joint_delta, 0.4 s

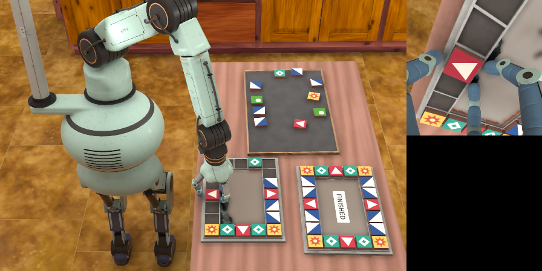R joints 129 52 111 19 22 -59, -326 -358 788, 0 -2 -100, 3 -100 2, 50, tips 0 -53 147, 20 12 146, -20 12 146. Torso joints 277. Base. Camera -1450 -435 2104, 72 7 -69, 6 -100 -4

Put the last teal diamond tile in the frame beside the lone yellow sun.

R501485504492510508499t500501500i499500500m501500500 B500500500
